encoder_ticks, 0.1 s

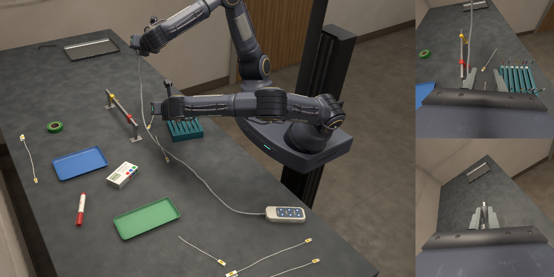R joints -23 24 -33 89 -68 77 -48, 471 -465 297, -4 -84 -53, -90 25 -34, 15. L joints -6 64 37 72 5 41 91, 513 -209 163, -10 -83 -55, -96 22 -16, 36. Torso joints 526. Base. Camera 1055 897 990, -45 -64 -62, -83 55 3
1783,2324,1675,3061,1277,2925,1502,15,1977,2775,2469,2864,2106,2514,3086,36,526,0,0,2048

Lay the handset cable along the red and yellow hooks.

1783,2323,1675,3061,1277,2926,1502,0,1960,2830,2451,2765,2114,2541,3096,36,526,0,0,2048
